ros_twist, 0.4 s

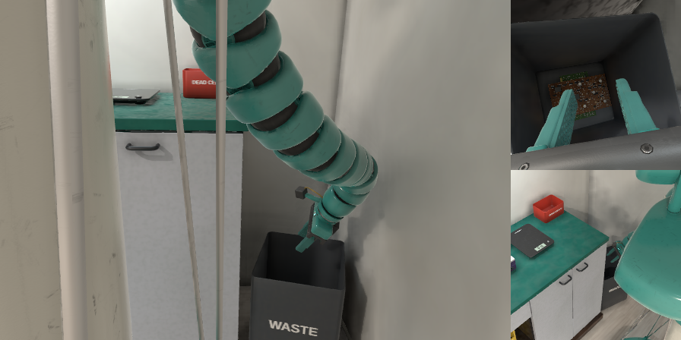R 590 -422 408, 43 35 -83, 89 -29 34, 43. Camera -286 -189 899, 94 -11 -31, -10 -99 4

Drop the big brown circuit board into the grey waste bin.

twist: {linear: {x: -0.021, y: 0.010, z: 0.102}, angular: {x: 0.00, y: 0.00, z: 0.00}}
gripper: {position: 0.077}
